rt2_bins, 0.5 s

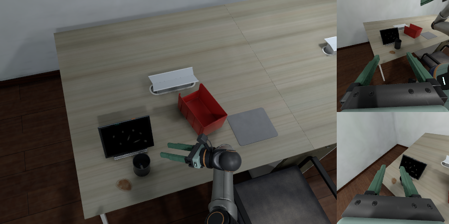R 326 -356 432, 89 8 -45, -6 -96 -28, 42. L 373 64 348, 29 -87 -40, -92 -36 12, 80. Camera 176 49 1372, 20 -49 -85, -89 -46 6

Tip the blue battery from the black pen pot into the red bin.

0 162 97 48 103 146 167 122 128 128 128 128 128 128 0
